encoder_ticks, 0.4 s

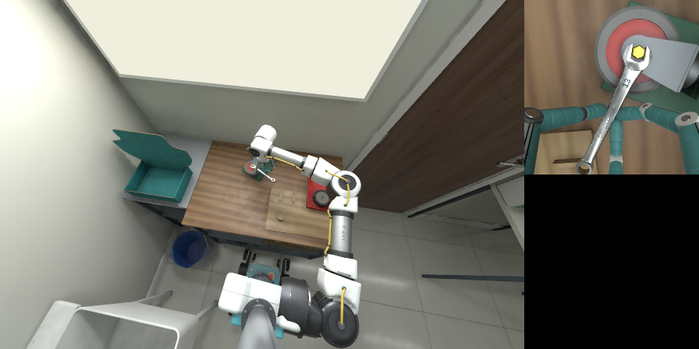R joints 103 5 -95 82 102 -87 109, 597 123 96, -5 3 -100, 84 -54 -6, 10, tips 0 -13 199, 7 9 197, -5 10 197. Torso joints 302. Camera 109 11 969, 47 11 -87, 23 -97 0
3216,2108,973,2981,3204,1063,3285,10,0,-13,199,7,9,197,-5,10,197,302

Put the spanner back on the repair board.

3209,2103,979,2958,3200,1052,3191,0,0,-6,196,0,1,195,-5,-2,195,302
